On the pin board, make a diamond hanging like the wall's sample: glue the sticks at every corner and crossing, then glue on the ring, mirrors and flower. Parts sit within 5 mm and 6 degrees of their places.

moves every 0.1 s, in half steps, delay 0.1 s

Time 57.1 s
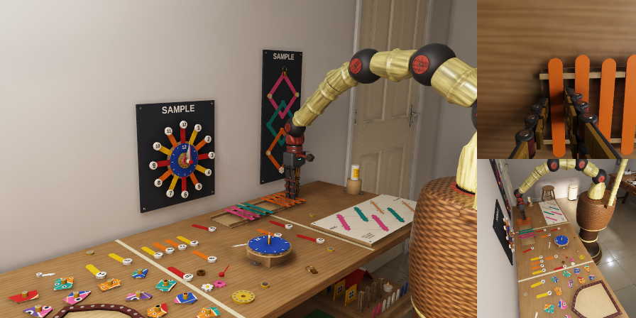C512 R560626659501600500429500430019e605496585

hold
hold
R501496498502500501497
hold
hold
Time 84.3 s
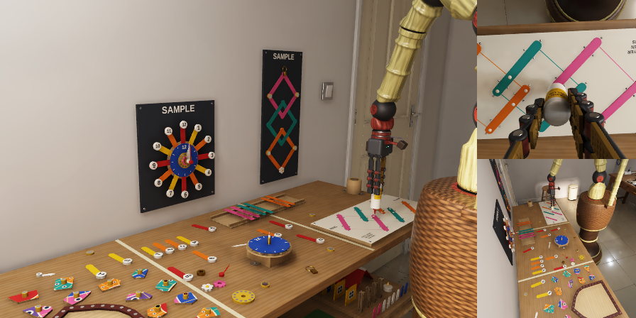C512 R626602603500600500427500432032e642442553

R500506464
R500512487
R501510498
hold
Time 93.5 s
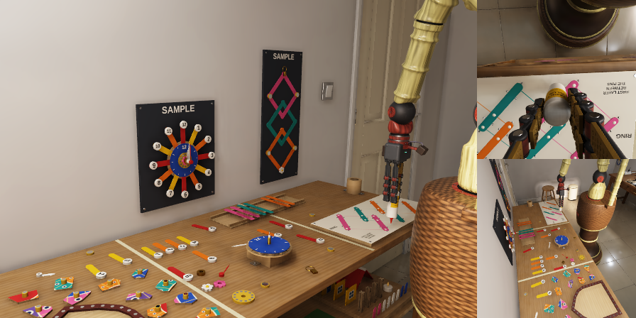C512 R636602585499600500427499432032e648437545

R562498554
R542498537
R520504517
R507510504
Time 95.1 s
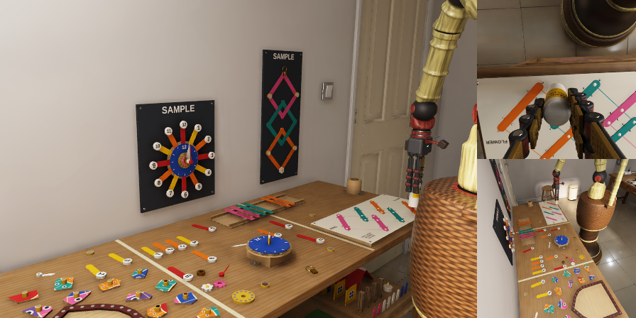C512 R666602612499600499427499432032e664444558

R519504516
R505510503
R499510497
hold
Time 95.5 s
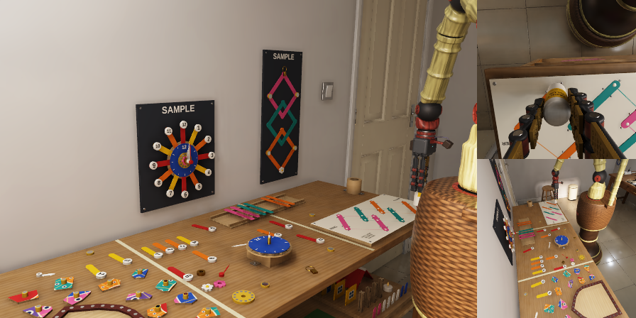C512 R670604616499600499427499432032e665445560

R501488498
R502478501
R501480516
R500490536
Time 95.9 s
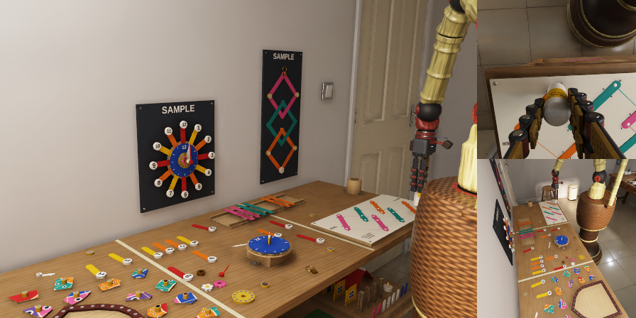C512 R670602616500600500427500432032e665445560

R501498568
R501498595
R503496609
R502496602
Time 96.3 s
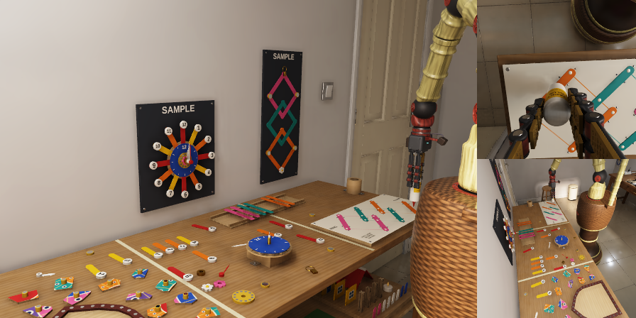C512 R670602632500600499427499432032e665451569

R502496580
R500496554503500499500
R501504525
R499510506
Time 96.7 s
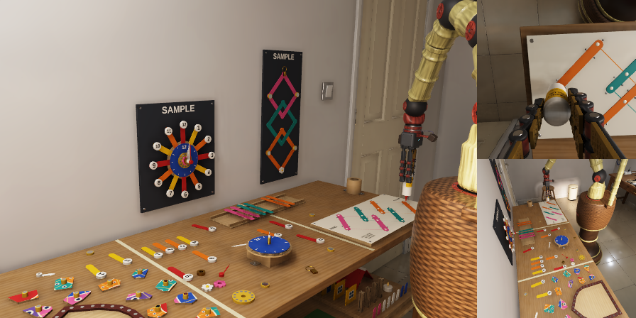C512 R671603647500600499427499432032e665457576

R499510497
R499500497
R501488498
R501480498
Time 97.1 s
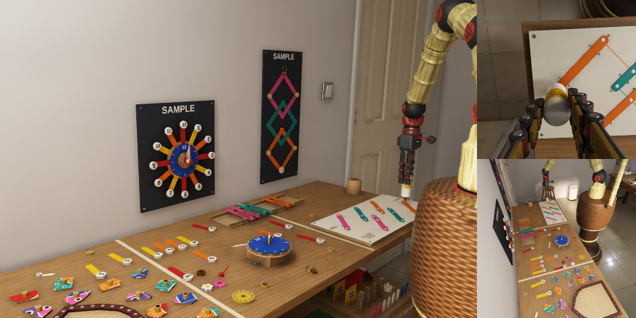C512 R670605648500600500427500432032e665458576

R501480498
hold
hold
hold
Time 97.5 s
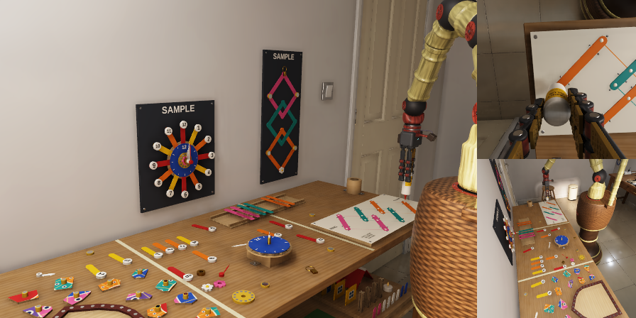C512 R671602648500600500427500432032e665456575

R490482506
R479468519
R460458543
R442460561
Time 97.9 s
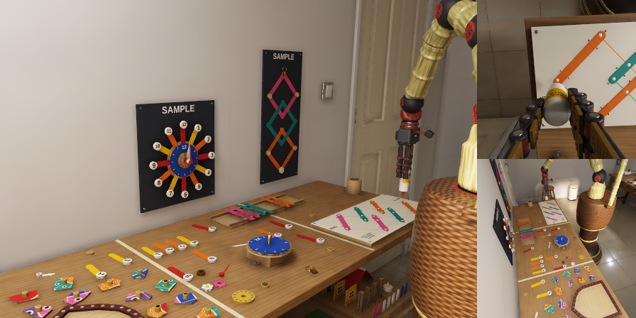C512 R668599651500600500427500432032e664456575

R430462577
R425466583
R425468583
R425468583
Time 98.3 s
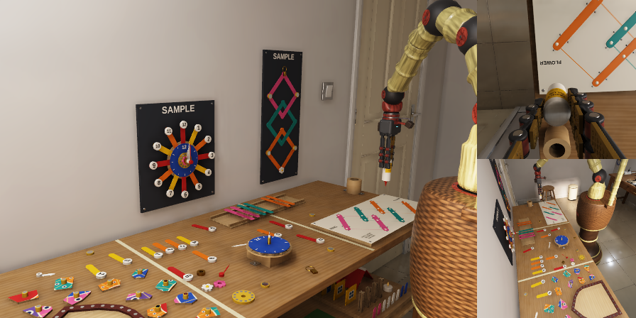C512 R654592667500600499427500432032e658460581

R425472583
R425478583
R430488577
R438498565
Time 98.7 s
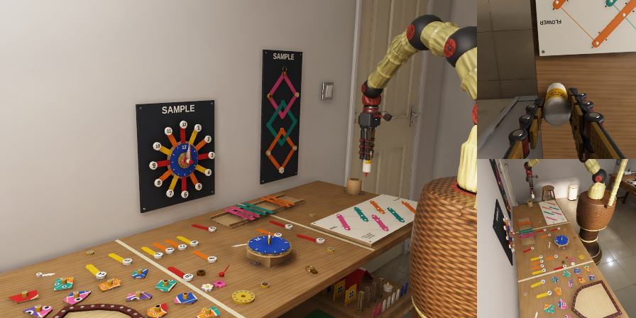C512 R637588686500600499427500432032e648473592

R461518541
R482534518
R497542501
R502536496
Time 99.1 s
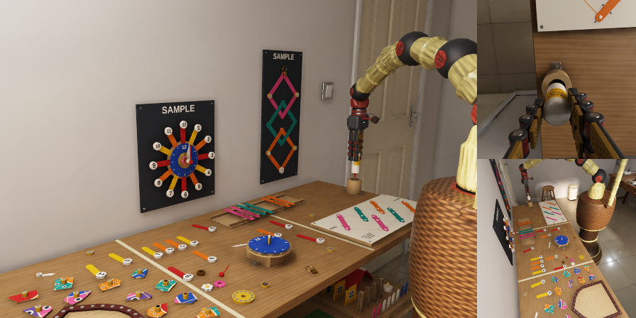C512 R632593692500600499427500432032e645482596

R502520496
hold
hold
hold
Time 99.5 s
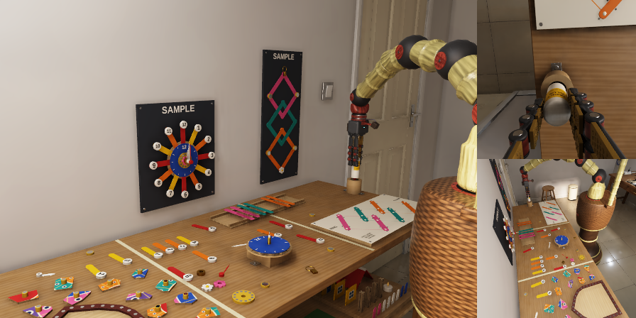C512 R632597693500600500427500432032e645484597

R500496496
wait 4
R497496496
hold
R497498496
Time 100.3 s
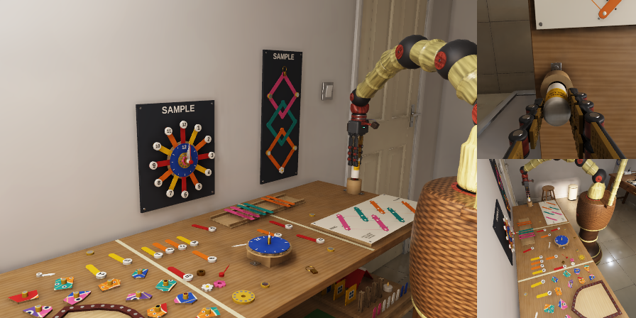C512 R632598692500600500427500432032e645484597

R499502497
R500508496
R500512496
R500514496
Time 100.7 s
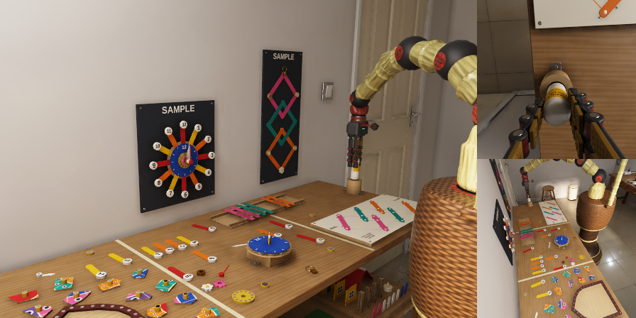C512 R631599692500600500427500432032e645485597

R499516497
R499518497
R499518497
R500512496
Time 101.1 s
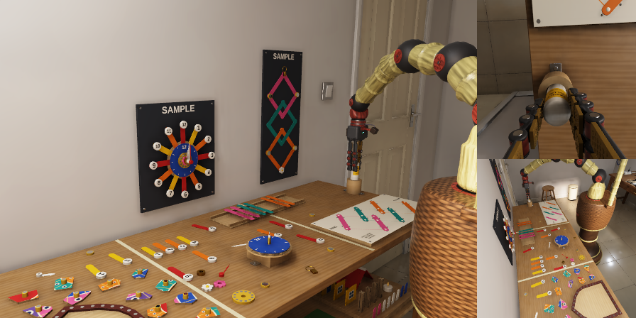C512 R631604692500600500427500432032e645488598

R500506496
hold
hold
hold
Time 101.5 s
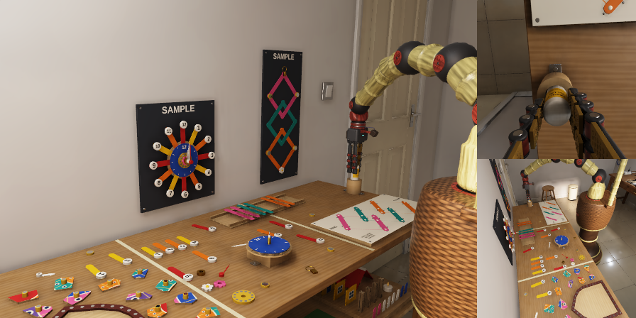C512 R631606692500600500427500432032e645489598

hold
hold
R501496498500500500511
hold
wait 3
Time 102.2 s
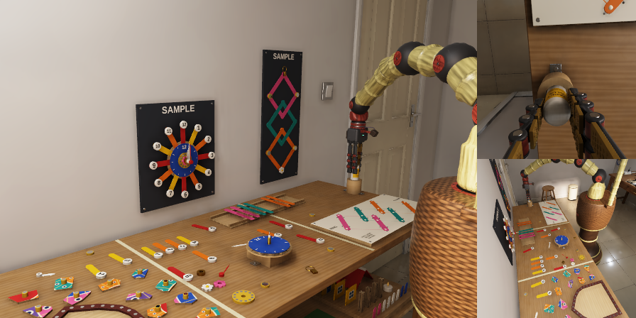C512 R632606692500600500427500432038e645489598

hold
hold
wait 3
R500472496
R495448493500500500478
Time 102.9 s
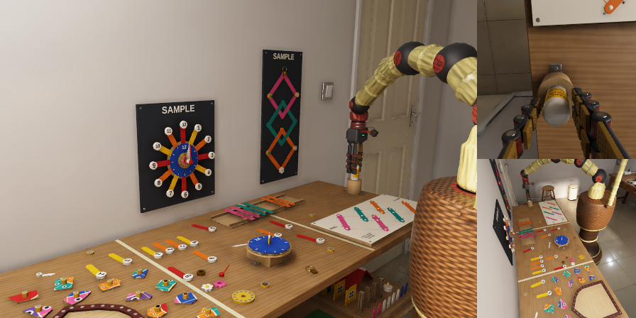C512 R631606692500600500427500432044e645489598

R471426483
R442428464
R410450448
R390476438
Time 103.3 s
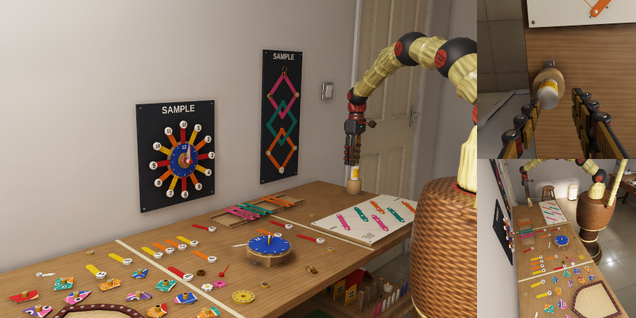C512 R626594689500600500427500432044e642480594

R382498432
R383496434
R386496433
R386496433
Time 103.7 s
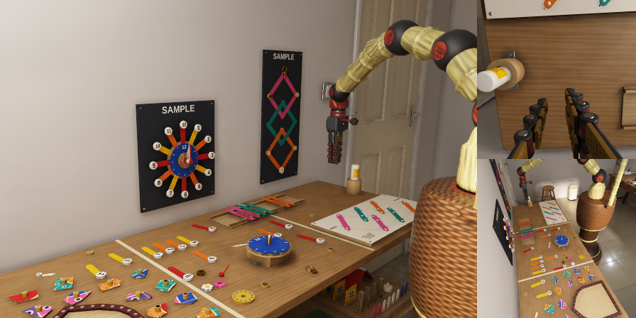C512 R600592675501600500427500432022e628472586

R383496434
R382496432
R381496433
R383496434
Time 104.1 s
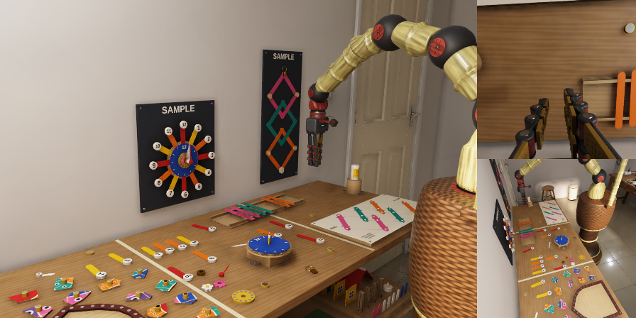C512 R576592663501600500427500432022e616470579

R386500433499498502500
R393508437
R413526450
R439546465
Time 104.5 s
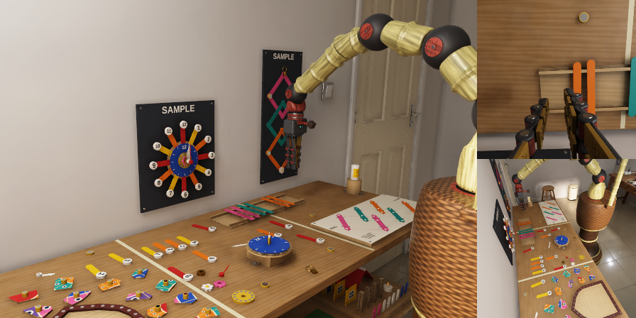C512 R553593650501600500428500431022e604473574

R470566480
R488574492501500503500
R501576498
R504572500
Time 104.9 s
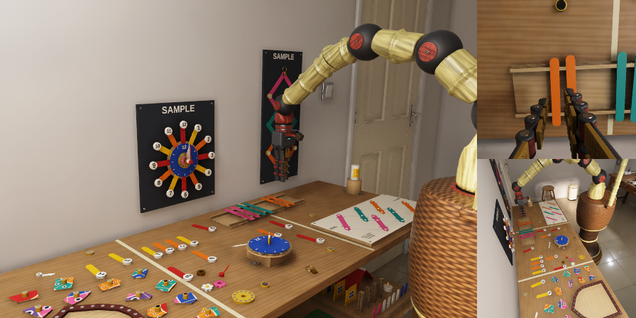C512 R547605646501600500428500431022e600480574

R504564500
R504554500
R502530501
R503508499
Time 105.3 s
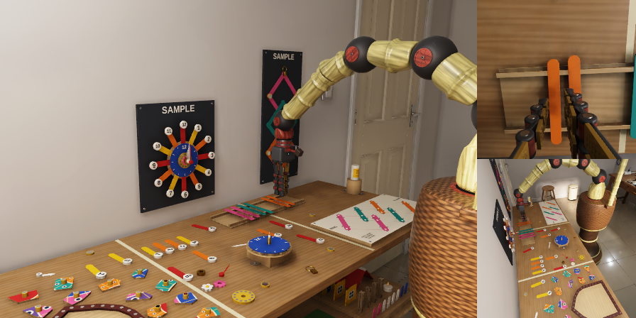C512 R547620647500600500428500431022e598489577

hold
hold
hold
hold
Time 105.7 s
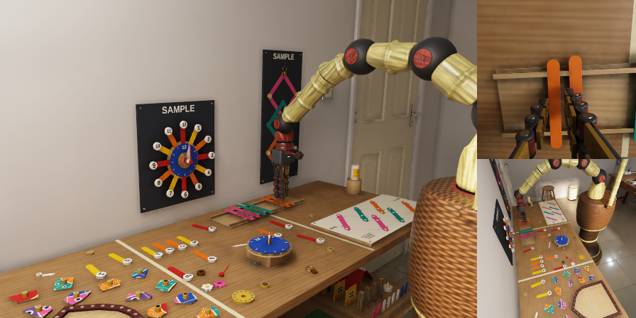C512 R547621647500600500428500431022e598489577

hold
R505498503
hold
hold
hold
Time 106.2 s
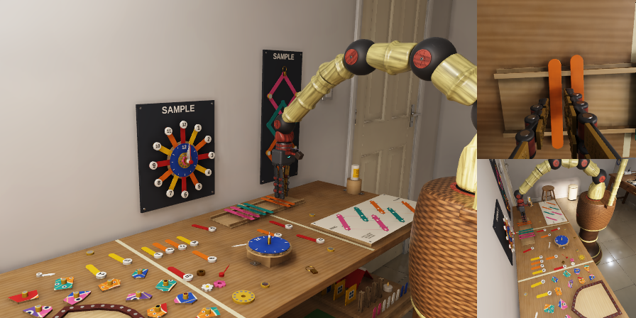C512 R547621647500600500428500431022e598489578

R500508500
R499518502500502500500
R502522501
R501514503
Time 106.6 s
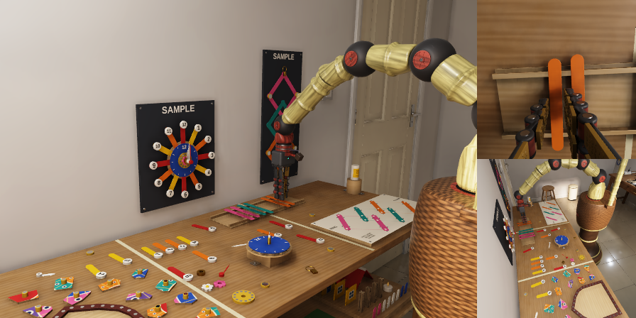C512 R547623647500600500427500431022e598492578

R503506499
hold
hold
R503496499500500500494
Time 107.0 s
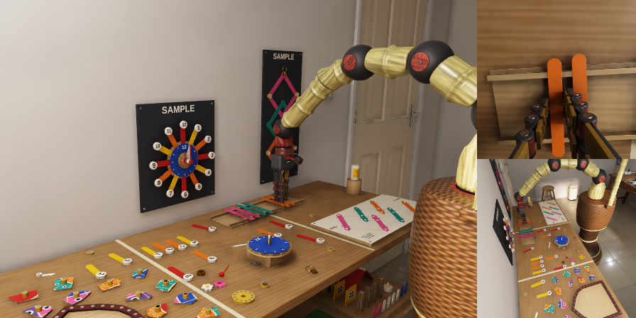C512 R547626647500600500427500432022e598493579

hold
hold
hold
hold
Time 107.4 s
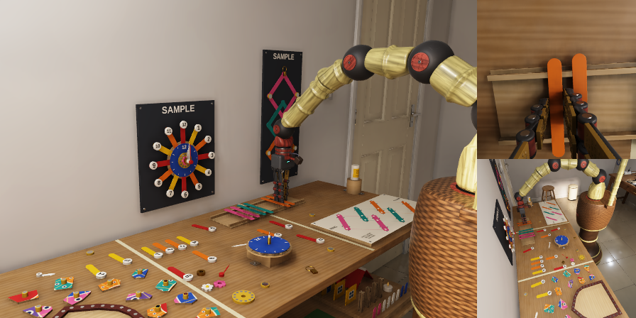C512 R547626647500600500427500432018e598493579

hold
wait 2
R507476499
R521458499500498500500
R560456501500488500500
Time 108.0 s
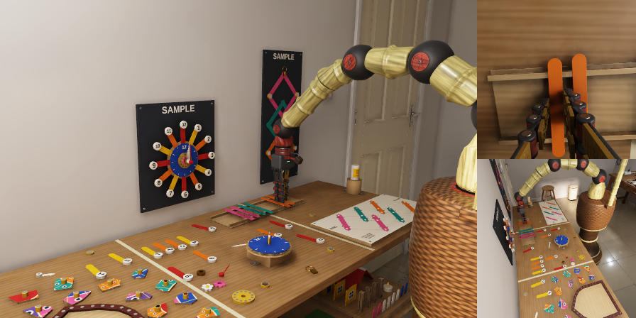C512 R547625647500600500427500432018e598493578

R604474499500476500500
R631488501500470500500
R636492501500470500500
R636498501498470499500
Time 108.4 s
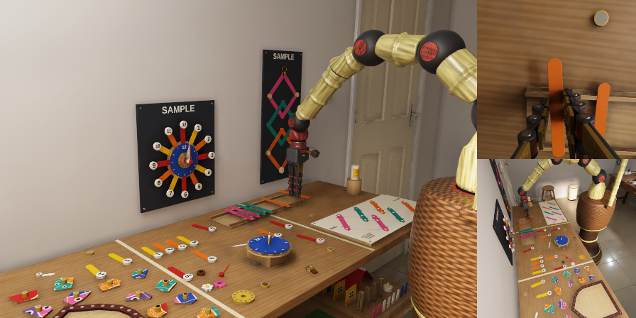C512 R568619648500600501439500421018e611479579

R634498501498470499500
R634498501500470500500
R634496501501470498500
R637498500501470498500
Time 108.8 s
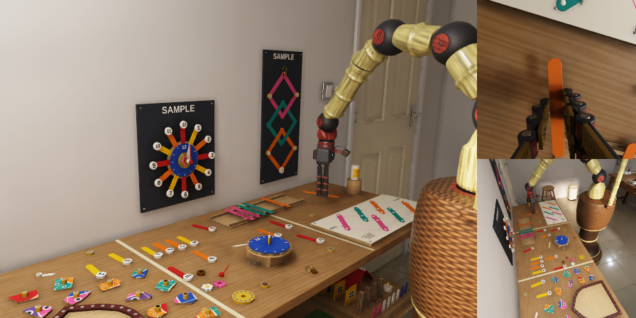C512 R592619648499600500455500411018e622474580

R634496501499470497500
R634498501499472497500
R633496502501470498500
R633498498501470498500
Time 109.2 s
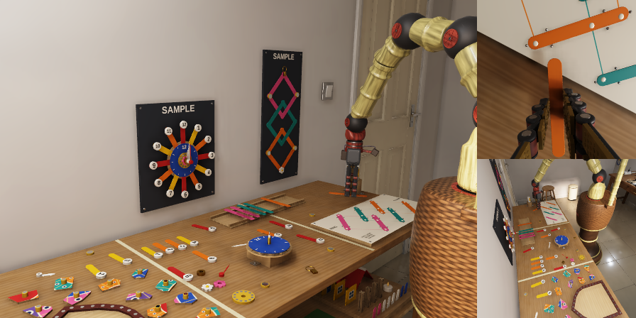C512 R622619648499600500476500403018e641469582

R629496498501470498500
R613500499499476497500
R595506499499484497500
R572512500
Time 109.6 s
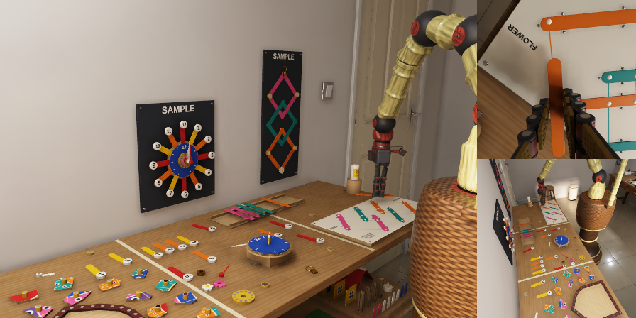C512 R645619648499600500494500400018e652468582

R555514498
R530510497501500498500
hold
hold
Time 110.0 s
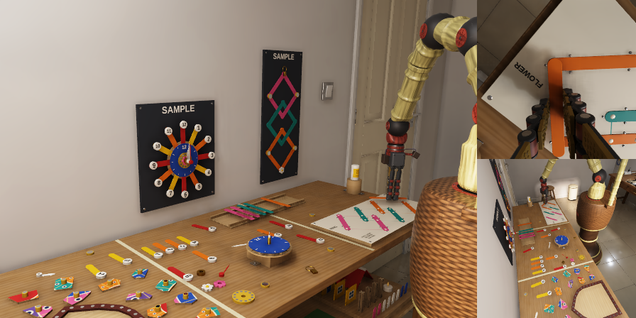C512 R657623648499600500497500400018e658470584

hold
hold
hold
R497496496
hold
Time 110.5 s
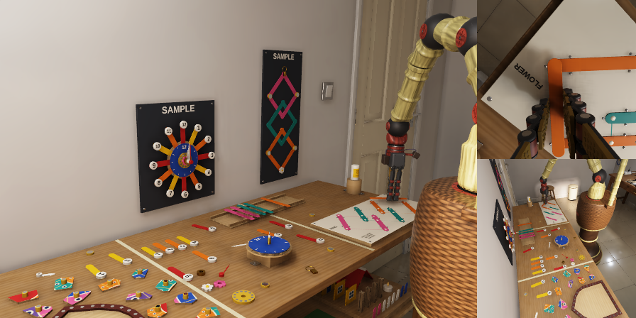C512 R657623648500600500497500400018e658470584

hold
hold
R501502498
R502510496500498500500
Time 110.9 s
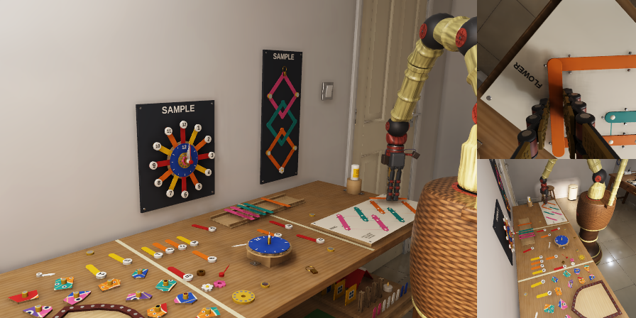C512 R656623648500600500497500400018e658470584

R502514496
R501510498500500500504
hold
R499498497
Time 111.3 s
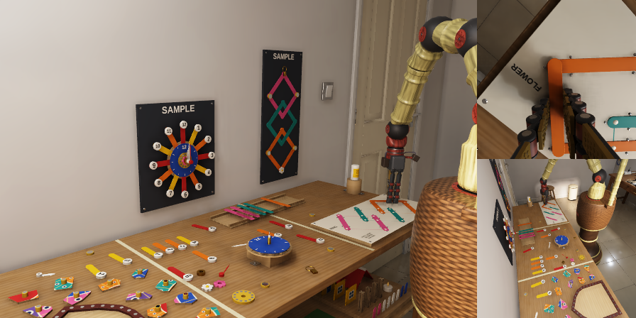C512 R657626648500600500497500400019e658472585

hold
hold
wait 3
R497478496
R488462496
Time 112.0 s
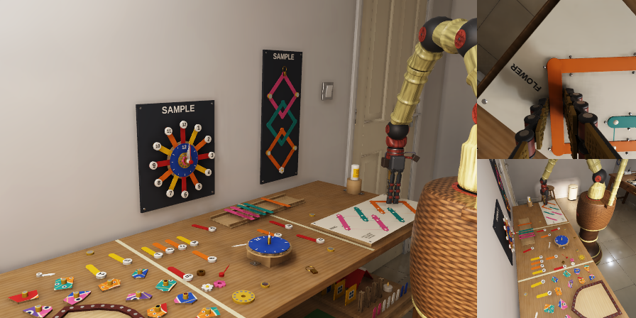C512 R657625648500600500497500400022e658472585

R452458494503510499500
R412472487500520500500
R384484486500524500500
R377492487500526500500
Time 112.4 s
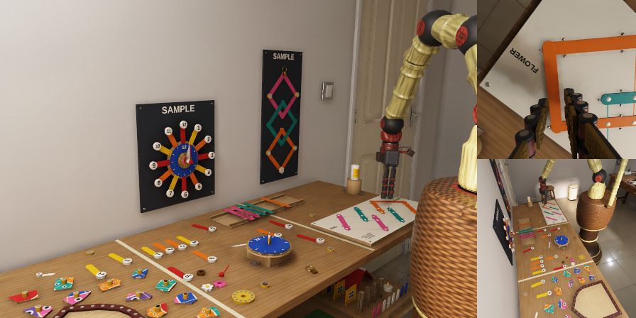C512 R648619647500600500491500400022e652467582

R378498485500526500500
R378498485499526502500
R378496485501526503500
R378494485501528503500
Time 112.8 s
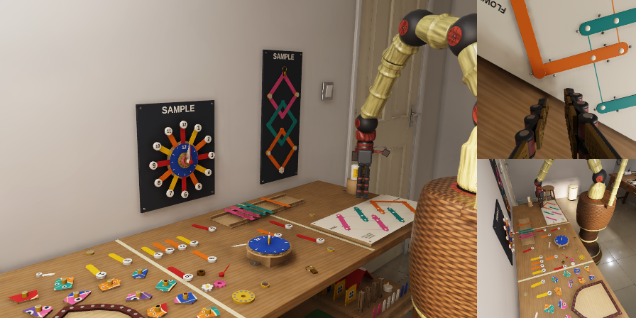C512 R623619645501600500473500404022e638468580

R378496485499528502500
R377496487499526502500
R378496485501526503500
R378496485501526503500
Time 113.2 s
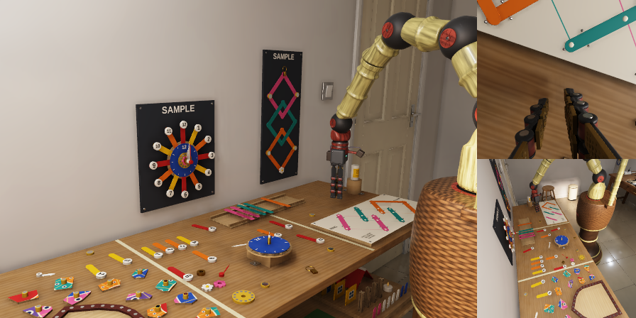C512 R595619642501600500453500412022e621471577

R378496485501526503500
R379496486499526502500
R380498484499526502500
R383496488501526503500
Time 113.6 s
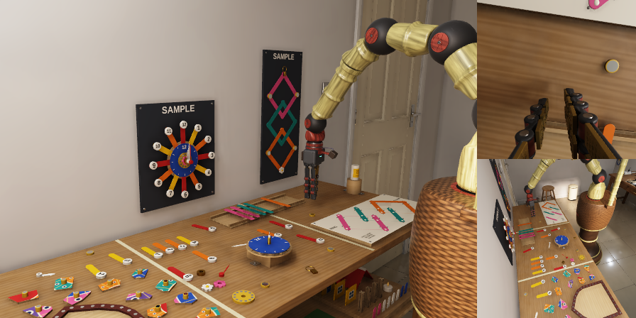C512 R573619640501600500439500421022e611475576

R399500487502520501500
R418500490502514501500
R439504492
R453504496
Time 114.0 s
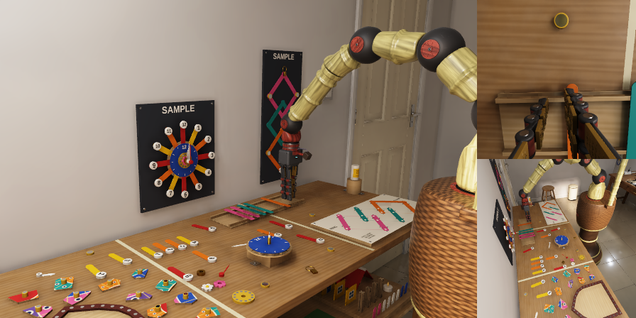C512 R550620637501600500428501431022e598483573

R475502496
R492500498499500502500
hold
hold
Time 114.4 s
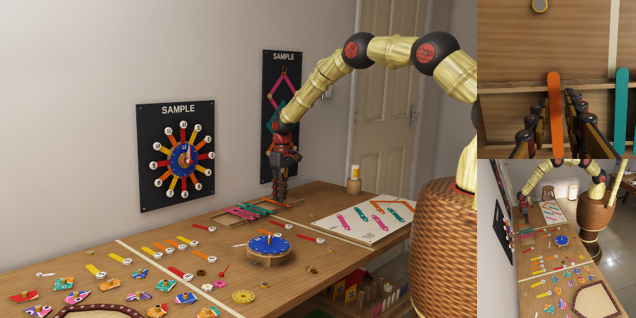C512 R544621637501600500428500431022e596485573

hold
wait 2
R506496501
hold
hold
